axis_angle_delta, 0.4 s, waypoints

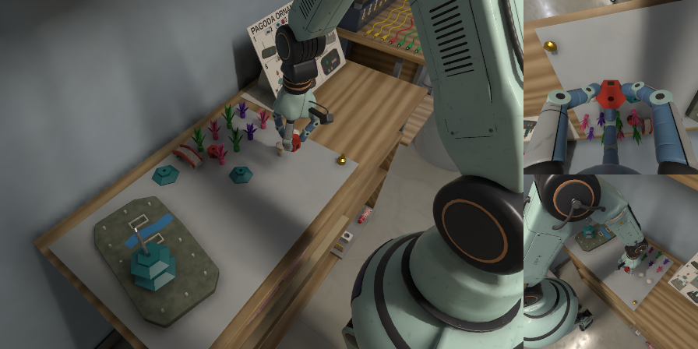R 403 -172 926, 0 -1 -100, 63 78 0, 35, tips 0 -25 147, 22 13 146, -23 13 147. Base. Camera 73 374 1516, 40 -52 -75, -79 -61 0

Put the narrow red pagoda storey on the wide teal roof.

position: 2.0 13.4 4.5; rotation: 0.01 -0.01 1.00 22.6; gripper: 2.0; thumb: 0.0 0.7 -0.2; index: -0.7 -0.4 -0.3; middle: 0.9 -0.6 -0.3
base: 0.0 0.0 0.0
